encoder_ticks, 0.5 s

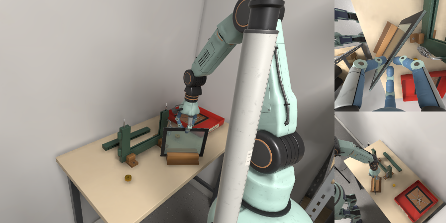R joints 1 15 122 0 35 21, 381 -8 935, 0 0 -100, 93 -38 0, 17, tips 0 -18 146, 13 8 145, -14 8 145. Torso joints 274. Base. Camera -271 521 1450, 75 -47 -46, -48 -87 11
2062,2219,3441,2052,2445,2282,17,0,-18,146,13,8,145,-14,8,145,274,0,0,2048

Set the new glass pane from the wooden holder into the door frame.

2062,2221,3442,2052,2440,2282,9,0,-17,147,8,5,147,-9,5,146,274,0,0,2048
